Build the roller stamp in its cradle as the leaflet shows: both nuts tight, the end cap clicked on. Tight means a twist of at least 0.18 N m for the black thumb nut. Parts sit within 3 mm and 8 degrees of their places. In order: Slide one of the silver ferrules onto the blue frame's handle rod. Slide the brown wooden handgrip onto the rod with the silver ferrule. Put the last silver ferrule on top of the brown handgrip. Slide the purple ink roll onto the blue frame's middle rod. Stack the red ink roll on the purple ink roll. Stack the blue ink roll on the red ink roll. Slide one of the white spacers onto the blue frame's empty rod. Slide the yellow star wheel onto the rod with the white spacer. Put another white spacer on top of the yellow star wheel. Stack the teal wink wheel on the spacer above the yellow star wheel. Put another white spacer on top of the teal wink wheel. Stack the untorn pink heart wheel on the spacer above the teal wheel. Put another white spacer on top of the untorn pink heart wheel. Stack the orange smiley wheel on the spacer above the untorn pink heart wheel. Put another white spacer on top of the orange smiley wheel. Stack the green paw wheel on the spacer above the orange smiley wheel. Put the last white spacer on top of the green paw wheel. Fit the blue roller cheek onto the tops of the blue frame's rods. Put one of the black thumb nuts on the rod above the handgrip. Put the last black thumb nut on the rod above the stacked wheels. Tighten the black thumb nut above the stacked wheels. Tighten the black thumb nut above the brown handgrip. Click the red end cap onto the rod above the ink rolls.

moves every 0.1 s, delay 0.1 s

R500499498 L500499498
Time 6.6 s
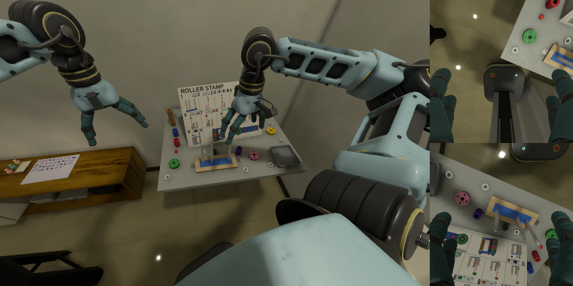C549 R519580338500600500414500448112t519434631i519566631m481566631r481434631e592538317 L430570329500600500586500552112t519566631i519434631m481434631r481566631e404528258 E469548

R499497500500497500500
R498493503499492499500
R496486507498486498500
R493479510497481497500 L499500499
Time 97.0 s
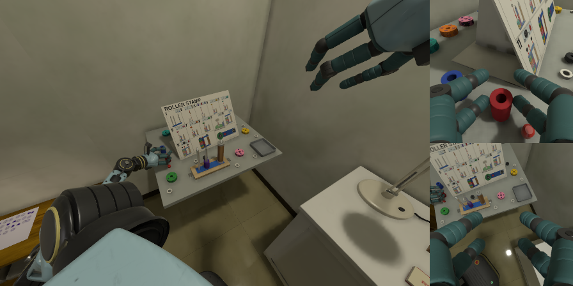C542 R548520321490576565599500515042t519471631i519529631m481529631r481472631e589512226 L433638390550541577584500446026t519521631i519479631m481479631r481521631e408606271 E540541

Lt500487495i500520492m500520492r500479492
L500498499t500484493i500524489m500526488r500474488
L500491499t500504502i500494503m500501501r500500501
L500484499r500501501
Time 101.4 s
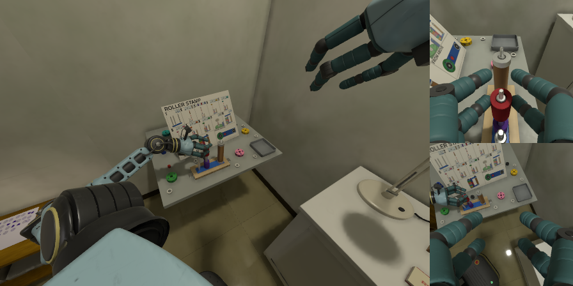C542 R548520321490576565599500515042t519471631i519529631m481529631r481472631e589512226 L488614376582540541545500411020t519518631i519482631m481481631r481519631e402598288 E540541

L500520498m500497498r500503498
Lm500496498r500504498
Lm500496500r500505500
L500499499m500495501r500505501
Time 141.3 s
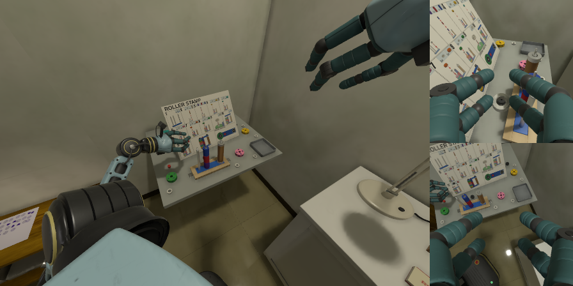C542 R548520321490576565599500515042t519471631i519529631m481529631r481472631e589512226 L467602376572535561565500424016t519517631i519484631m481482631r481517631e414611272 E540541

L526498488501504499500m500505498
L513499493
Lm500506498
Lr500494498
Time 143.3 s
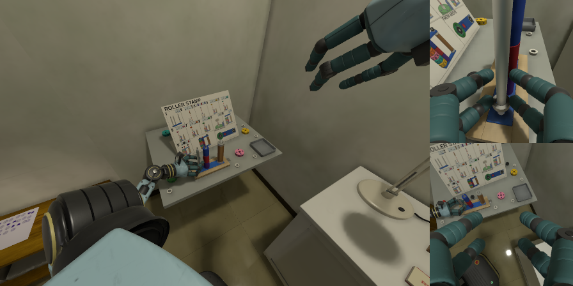C542 R547520321490576565599500515042t519471631i519529631m481529631r481472631e589512226 L478639371576534556560500420018t519517631i519483631m481483631r481517631e424616264 E540541

Lt500503500m500496499r500503499
Lm500496500r500504501
Lm500496501r500504502
hold
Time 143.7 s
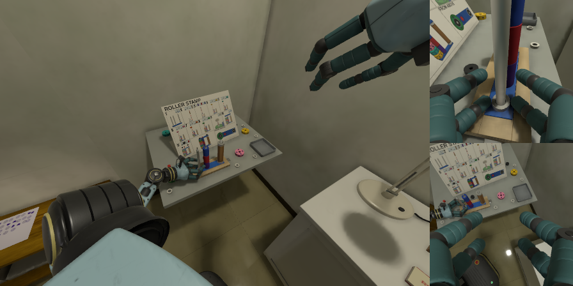C542 R547520321490576565599500515042t519471631i519529631m481529631r481472631e589512226 L478642371575534556560500420032t519524631i519476631m481479630r481521630e424617264 E540541

hold
L492494493r500501500
L483486487
L472472483
L467460483500499500500
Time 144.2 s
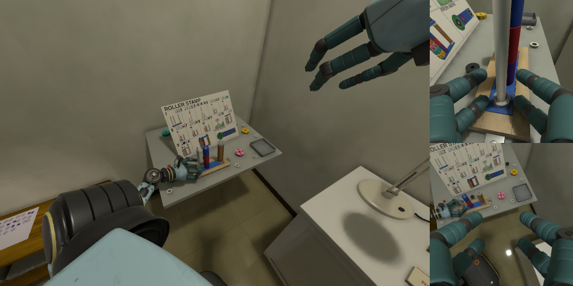C542 R547520321490576565599500515042t519471631i519529631m481529631r481472631e589512226 L476641369575534556560500420032t519524631i519476631m481476631r481524631e423616262 E540541

L467450489499498501500
L472444497498498501500
L479440505497498503500e475484511
L487438511496497505500
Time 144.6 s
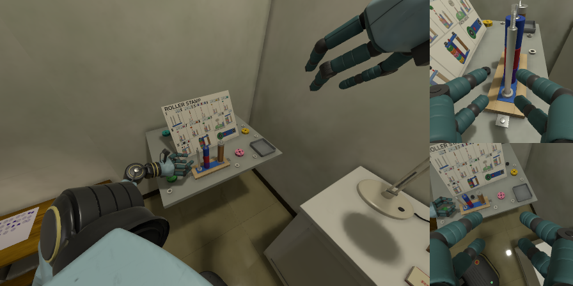C542 R547520321490575565599500515042t519471631i519529631m481529631r481472631e589512227 L465625366574536557562500421032t519524631i519476631m481476631r481524631e416610258 E540541

L500438517493496509500
L512440521491495511500
L522444522489495514500
L528449520487495515500
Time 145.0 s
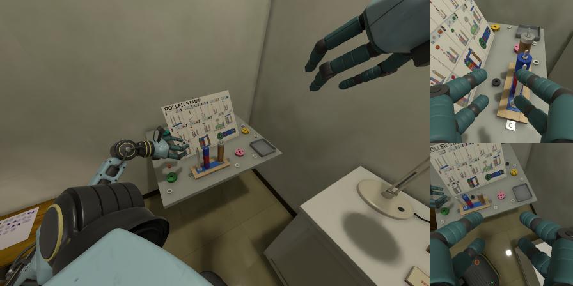C542 R548520321490575565599500515042t519471631i519529631m481529631r481472631e589512227 L463605371568548556564499423032t519524631i519476631m481476631r481524631e405603270 E540541

L531454517486495516500
L531458514486494515500
L530462512486494515500
L529464511485495515500
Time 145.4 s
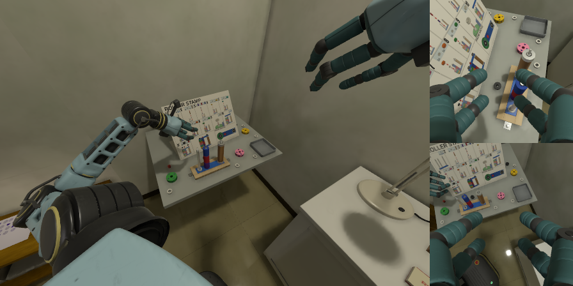C542 R548520321490575565599500515042t519471631i519529631m481529631r481472631e589512226 L473590377554568550569499427032t519524631i519476631m481476631r481524631e398587298 E540541

L529465512485495515500
L528467513485495515500
L524472513487495513500
L519478511490496510500
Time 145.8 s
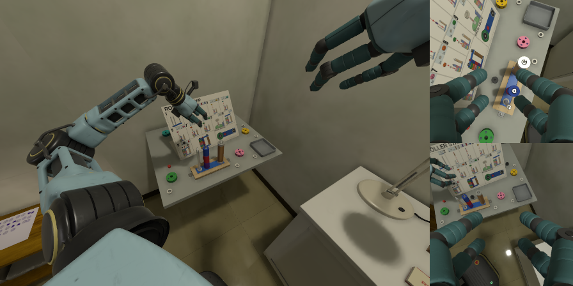C542 R548520321490575565599500515042t519471631i519529631m481529631r481472631e589512226 L482578382537584539573499432032t519524631i519476631m481476631r481524631e404563321 E540541

L511487506
L505493502498499502500
hold
hold
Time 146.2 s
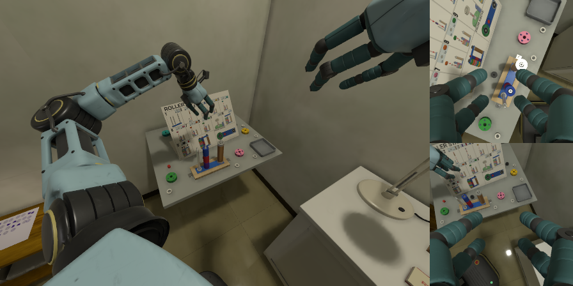C542 R547520321490575565599500515042t519471631i519529631m481529631r481472631e589512226 L486573385528591532576500435032t519524631i519476631m481476631r481524631e411549328 E540541

hold
hold
hold
B500502498
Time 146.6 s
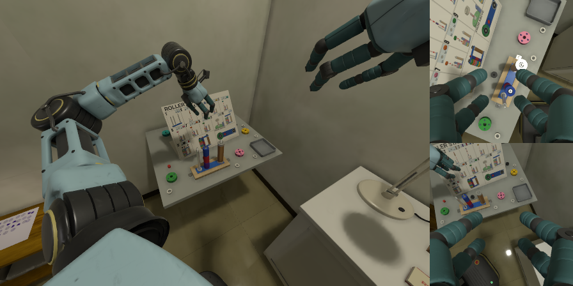C542 R547520321490576565599500515042t519471631i519529631m481529631r481472631e589512226 L487573385528591532576500435032t519524631i519476631m481476631r481524631e411548328 E540541

B500508491
B500516481
B500524470
B501532460
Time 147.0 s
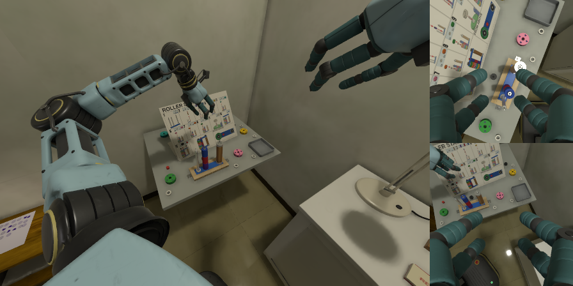C542 R547520321490575565599501515042t519471631i519529631m481529631r481472631e588512227 L486573385528591532576500435032t519524631i519476631m481476631r481524631e410549328 E540541

B502540451
B502546444
B502551437
B503556432
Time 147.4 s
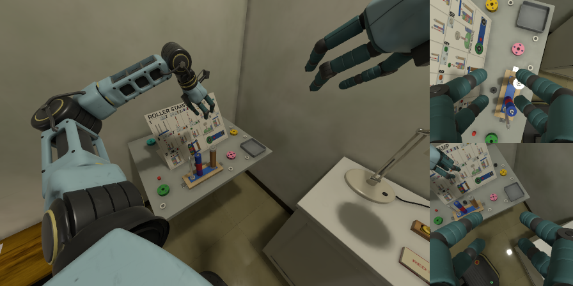C542 R547520321490575565599500515042t519471631i519529631m481529631r481472631e589512226 L487573385528591532576500435032t519524631i519476631m481476631r481524631e411549328 E540541

B504559428
B504561425
B504562424
B504561425
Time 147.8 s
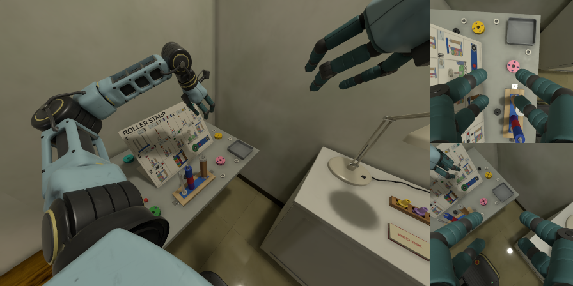C542 R547520321490575565599500515042t519471631i519529631m481529631r481472631e589512226 L487573385528591532576500435032t519524631i519476631m481476631r481524631e411549328 E540541

B504559428
B503556431
B503552436
B502547442
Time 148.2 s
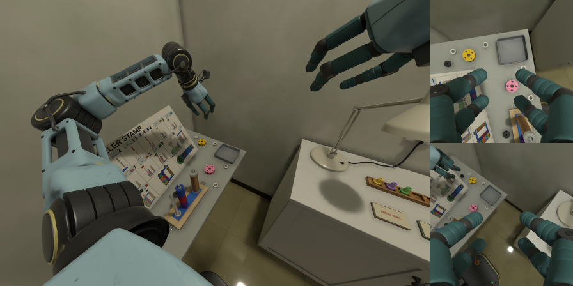C542 R548520321490576565599500515042t519471631i519529631m481529631r481472631e589512226 L487573385528591532576500435032t519524631i519476631m481476631r481524631e412548328 E540541

B502541450
B501534458
B501526468
B500518478
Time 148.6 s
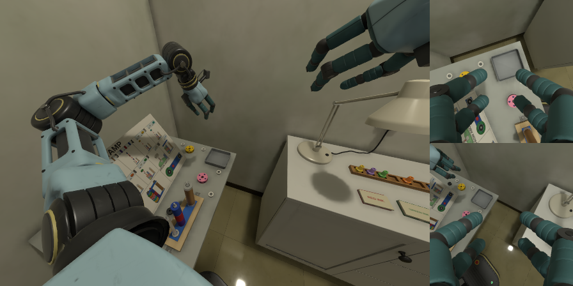C542 R548520320490576565599500515042t519471631i519529631m481529631r481472631e590512225 L487573385528591532576500435032t519524631i519476631m481476631r481524631e412548327 E540541

B500509489
hold
hold
hold
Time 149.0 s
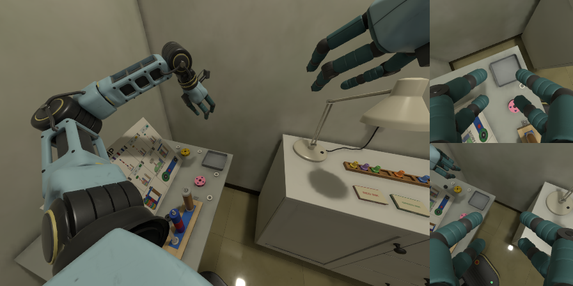C542 R548520320490576565599500515042t519471631i519529631m481529631r481472631e590512225 L487573384528591532576500435032t519524631i519476631m481476631r481524631e412548327 E540541

hold
hold
hold
hold
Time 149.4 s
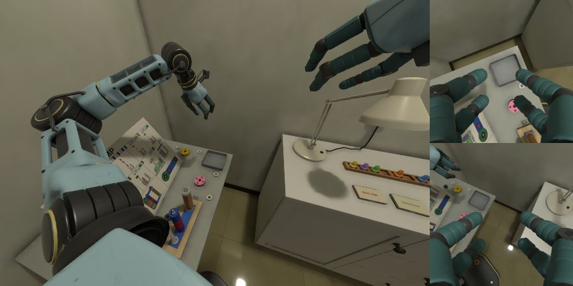C542 R547520321490576565599500515042t519471631i519529631m481529631r481472631e589512226 L487573385528591532576500435032t519524631i519476631m481476631r481524631e411549328 E540541

hold
hold
hold
L499501499t500501500i500499500m500499500r500501500
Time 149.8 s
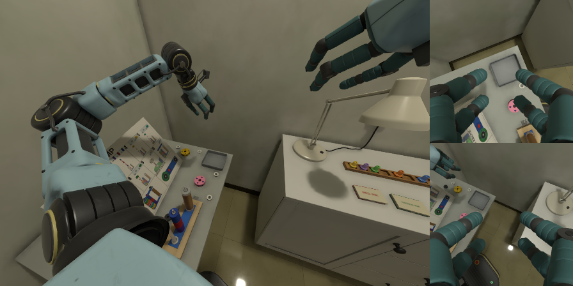C542 R547520321490575565599500515042t519471631i519529631m481529631r481472631e589512226 L487573385528591532576500435032t519524631i519476631m481476631r481524631e411549328 E540541

L493512503500499500500t500513500i500487500m500487500r500513500
L486525507501497500500t500516500i500484500m500484500r500516500
L478539512501496500500
L473549515500495500500
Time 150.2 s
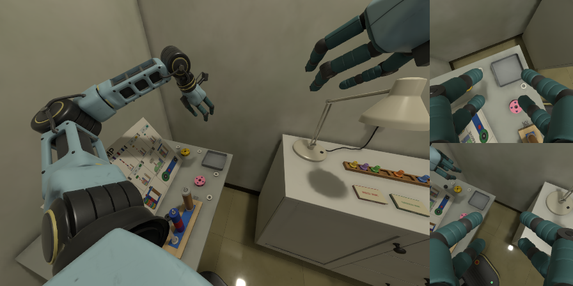C542 R547520321490576565599500515042t519471631i519529631m481529631r481472631e589512226 L485577386528591532576500436050t519534632i519468631m481468631r481532631e410551327 E540541

L469554518500494500500
L468556519500494500500m500498500
L469556518501494501500
L470557518501494501500
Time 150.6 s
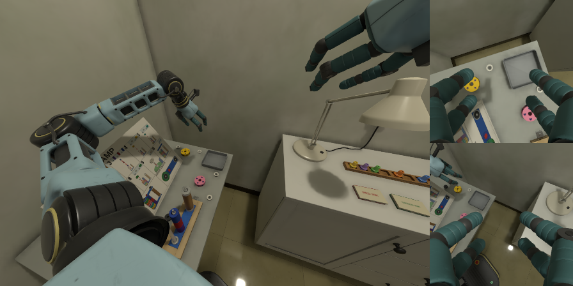C542 R547520321490576565599500515042t519471631i519529631m481529631r481472631e589512226 L475595393526591534580499441063t519540631i519460631m481461631r481540631e406560323 E540541

L471558518501494500500
L471559519501494500500
L472559519501494500500
L475557518502494500500
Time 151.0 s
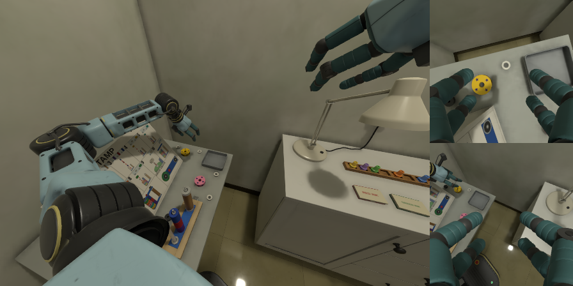C542 R547520321490575565599500515042t519471631i519529631m481529631r481472631e589512226 L465615400523591535584499446063t519540631i519460631m481460631r481540631e404564321 E540541

L480550516502495500500
L485540512502496500500
L491523507
L495510503501498500500
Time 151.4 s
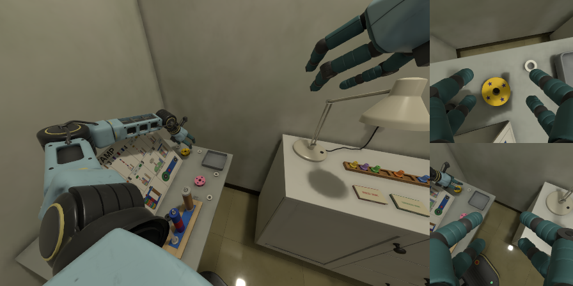C542 R548520321490575565599500515042t519471631i519529631m481529631r481472631e589512226 L458634406521590537587500451063t519540631i519460631m481460631r481540631e406562323 E540541

hold
hold
hold
L502510499
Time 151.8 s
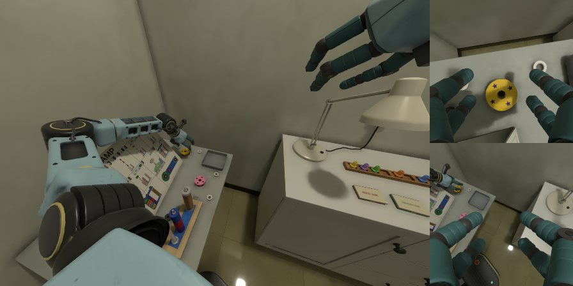C542 R548520320490575565599500515042t519471631i519529631m481529631r481472631e589512226 L456636407520590538588500453064t519540631i519460631m481460631r481540631e407560324 E540541

L502521500
L501528500501500500500
L501525499
L500516498
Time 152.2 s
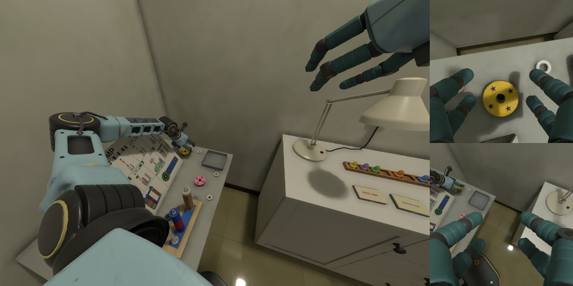C542 R548520321490576565599500515042t519471631i519529631m481529631r481472631e589512226 L457642407520590538588500453064t519540631i519460631m481460631r481540631e411557328 E540541

L500507498
hold
Lt500494500i500505500m500506500r500495500
Lt500490500m500510500
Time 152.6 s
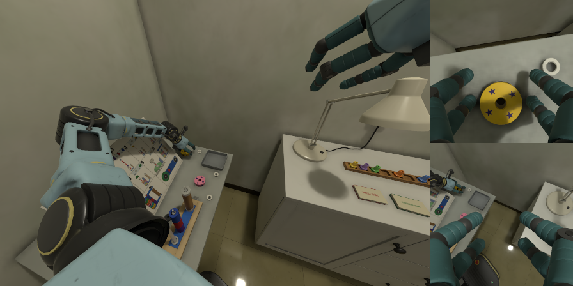C542 R547520320490576565599500515042t519471631i519529631m481529631r481472631e589512226 L457647407521590539588500453064t519540631i519460631m481460631r481540631e413555330 E540541

Lt500495500i500505500m500505500r500495500
Lt500495500i500505500m500505500r500495500
Li500505500m500503500r500495500
Lt500499500i500501500m500501500r500499500
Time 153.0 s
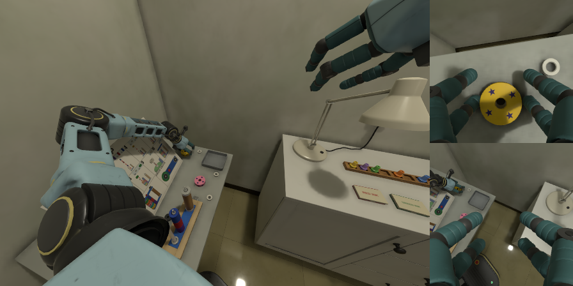C542 R547520320490576565599500515042t519471631i519529631m481529631r481472631e589512226 L457647407521590539588500453051t519533631i519465631m481467631r481535631e414555330 E540541

Lt500493499i500509499m500510499r500491499
Lt500488497i500518496m500519495r500482496
L500497498t500485496i500522495m500523494r500478495
L500491498t500505501i500496501m500499500r500498500
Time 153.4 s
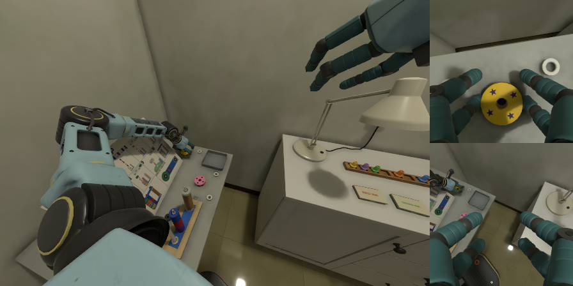C542 R547520320490576565599500515042t519471631i519529631m481529631r481472631e589512226 L457647407521590539588500453036t519525630i519473630m481470631r481531631e414555330 E540541

L500483498m500499500
L499479498
L500479498r500497500
L500485498t500501500i500498500
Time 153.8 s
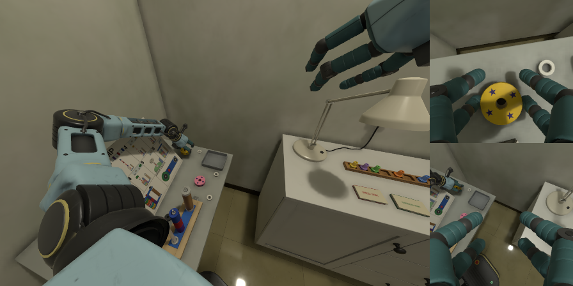C542 R547520320490576565599500515042t519471631i519529631m481529631r481472631e589512226 L457643407521590539588500453041t519529631i519472631m481468631r481532631e410557328 E540541

L500492499m500502500
Lm500503500r500497500
hold
Lr500496500
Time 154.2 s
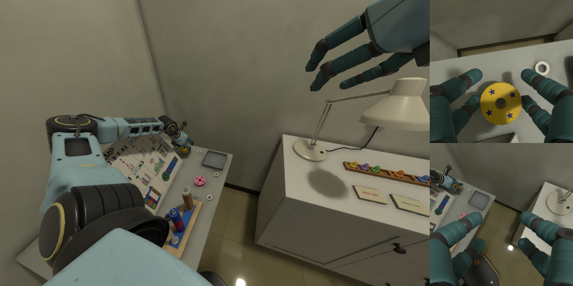C542 R548520321490576565599500515042t519471631i519529631m481529631r481472631e589512226 L457639407521590539588500453044t519530631i519470631m481468631r481531631e409558326 E540541

L502497497500501500500m500504499
L511490493500505500500r500496499
L522482488500511500500m500505499
L534471480500516500500
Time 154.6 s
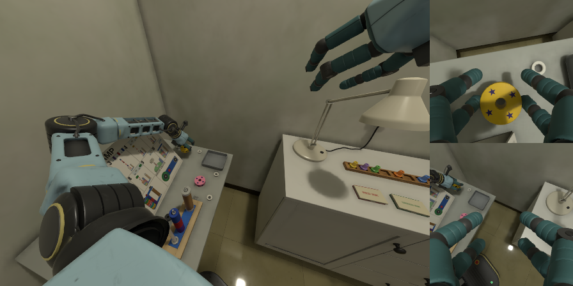C542 R547520320490576565599500515042t519471631i519529631m481529631r481472631e589512226 L459638406522590538587500450043t519530631i519470631m481468631r481531632e409559326 E540541

L542464474500519500500r500496499
L545458470500520500500
L545456468500520499500m500505499r500495499
L544455466500519499500m500506499
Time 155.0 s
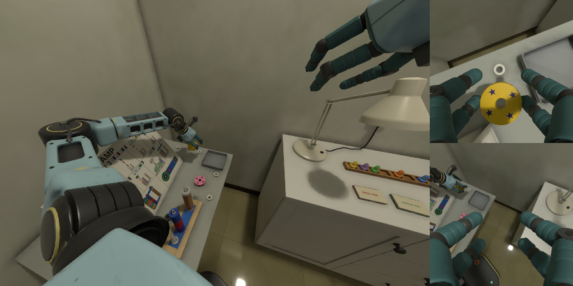C542 R548520320490576565599500515042t519471631i519529631m481529631r481472631e589512226 L473626398529590533574501432044t519530631i519470631m481469631r481531631e407561324 E540541

L543455465499517500500
L542454463499516500500
L541454462499515500500
L540454460500515500500m500506500
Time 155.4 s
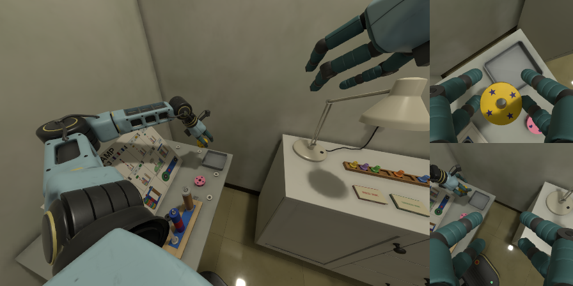C542 R547520321490576565599500515042t519471631i519529631m481529631r481472631e589512226 L488611386535590527559501419044t519530631i519470631m481469631r481531631e407559325 E540541

L538455459499514500500m500507500r500494499
L537455457499513499500
L536455456499513499500m500507499
L536456456499513499500
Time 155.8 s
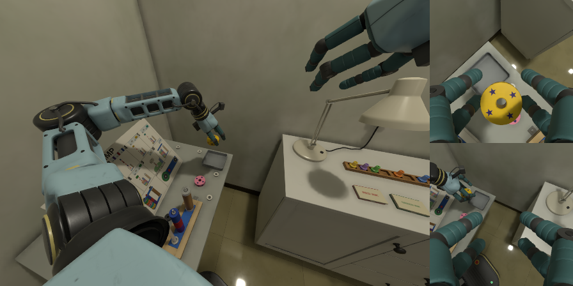C542 R547520321490576565599500515042t519471631i519529631m481529631r481472631e589512226 L501595373539590521545501411044t519530631i519470631m481469632r481531631e410551327 E540541

L538456457499512500500
L541457459499512500500r500493499e526457507
L543460462499511500500
L542468468499510499500
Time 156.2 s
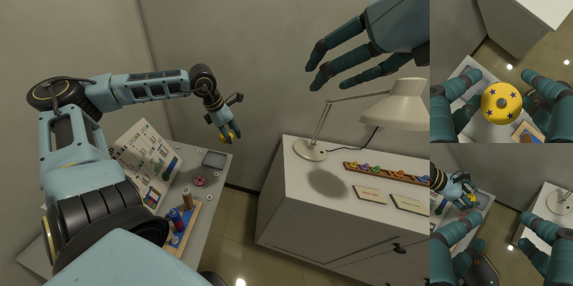C542 R547520321490576565599500515042t519471631i519529631m481529631r481472631e589512226 L514580358541590515532501405044t519530631i519470631m481469632r481531631e416538329 E540541

L537477476499507499500m500507498
L525487485500505499500
Lr500492499
L504498497500501499500
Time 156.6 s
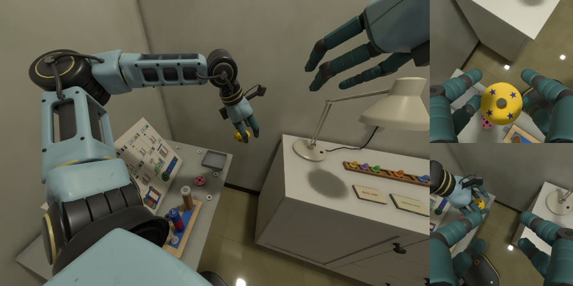C542 R547520321490576565599500515042t519471631i519529631m481529631r481472631e588512226 L525573351542590511524501403044t519530631i519470631m481469631r481531631e426527331 E540541

Lm500508499
hold
Lr500492499
B499496506
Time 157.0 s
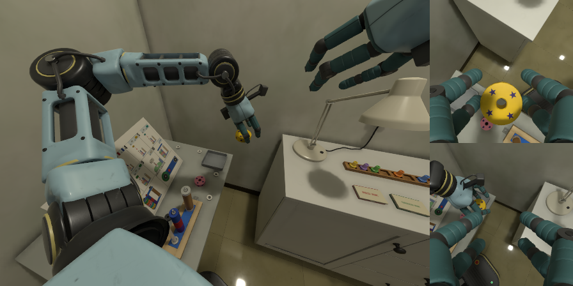C542 R547520321490576565599500515042t519471631i519529631m481529631r481472631e589512226 L525573351543590511524500403044t519530631i519470631m481469631r481531631e427526331 E540541

Lr500491499 B498489516
B496481528
B494474539
B493467550
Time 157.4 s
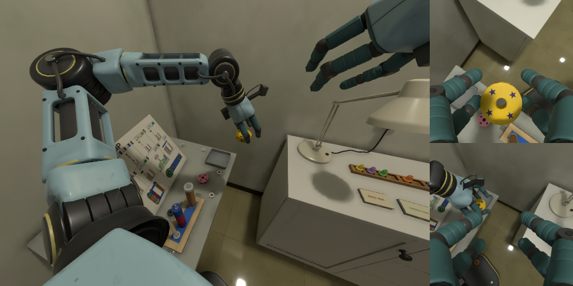C542 R548520320490576565599500515042t519471631i519529631m481529631r481472631e588512225 L526573350543590511524500403044t519530631i519470631m481469631r481531631e428526332 E540541

B492461559
B492456567
Lm500509499 B491452573
Lm500509498 B491449577
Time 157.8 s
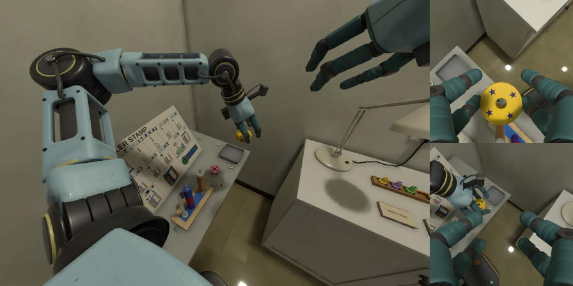C542 R548520320490576565599500515042t519471631i519529631m481529631r481472631e588512225 L526573351543590511524500403044t519530631i519470631m481469631r481531631e429526334 E540541

Lr500491498 B491447579
B491447580
Lm500509498 B491448580
Lr500490498 B491450577
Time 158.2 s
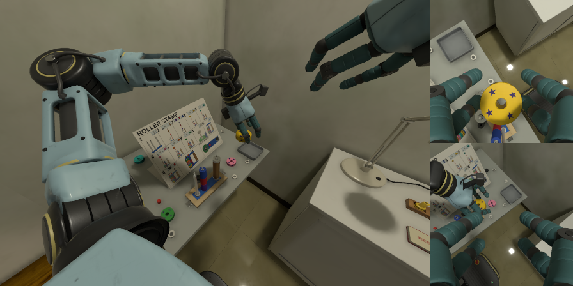C542 R547520321490575565599500515042t519471631i519529631m481529631r481472631e587512226 L526573351543590511524500403044t519530631i519470631m481469631r481531631e428526335 E540541

Lm500510498 B491453571
B492457565
B493462557
Lm500510499 B494468548
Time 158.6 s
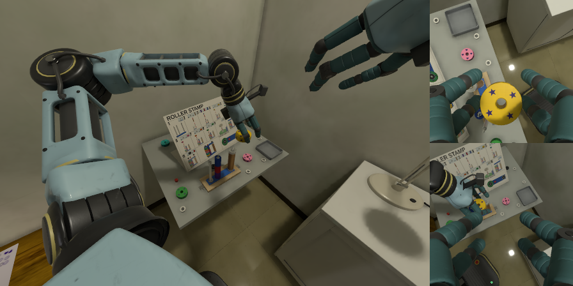C542 R547520321490575565599500515042t519471631i519529631m481529631r481472631e588512226 L525573351543590511524500403044t519530631i519470631m481469631r481530631e428526334 E540541

B494476537
B496483526
Lm500511498 B498491514
hold
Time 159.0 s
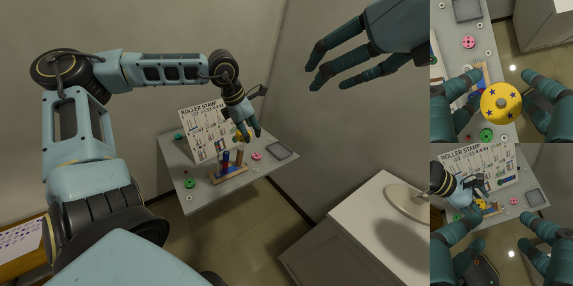C542 R547520321490575565599500515042t519471631i519529631m481529631r481472631e588512227 L525573351543590511524501403044t519530631i519470631m481469631r481530631e427526332 E540541

hold
hold
hold
hold
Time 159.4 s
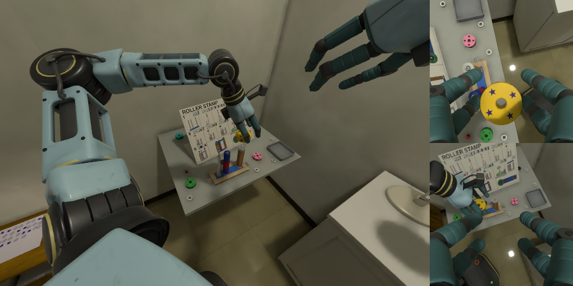C542 R547520321490576565599500515042t519471631i519529631m481529631r481472631e589512226 L525573351543590511524500403044t519530631i519470631m481469631r481530631e427526330 E540541

Lr500489498
Lm500511498
hold
hold
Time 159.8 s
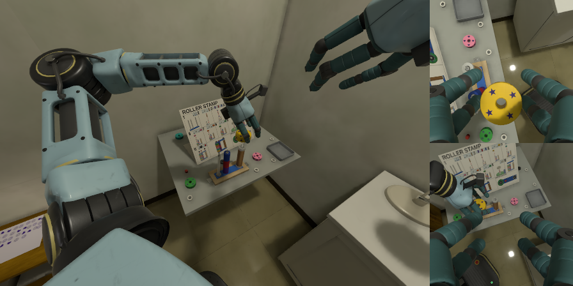C542 R547520321490575565599500515042t519471631i519529631m481529631r481472631e589512226 L525573351543590511524500403044t519530631i519470631m481469631r481530631e427526331 E540541

hold
hold
L492510503500498500500m500512497
L482521509500495500500
L471535515500492500500
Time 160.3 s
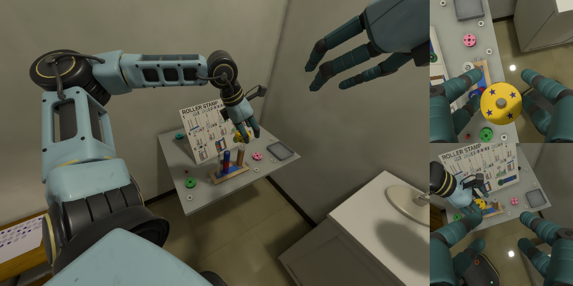C542 R547520321490575565599500515042t519471631i519529631m481529631r481472631e588512226 L524575352543590511525500403044t519530631i519470631m481470631r481531631e426527331 E540541

L464542519500491500500
L463548521500491500500
L465550521500493501500r500488498
L472545518
